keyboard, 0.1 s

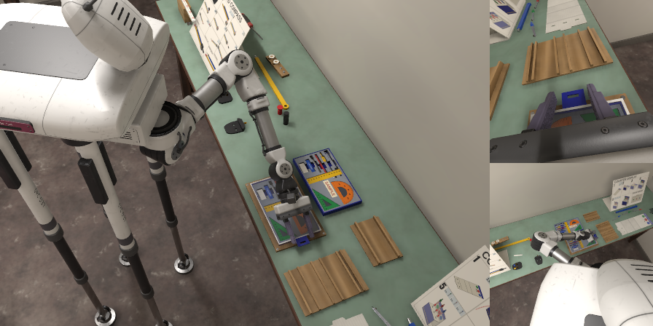R 164 1365 794, 30 57 -77, -93 0 -36, 52. Base. Camera 2186, -1 78 63, 100 1 0

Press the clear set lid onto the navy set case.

> a7 r3 w17 x40
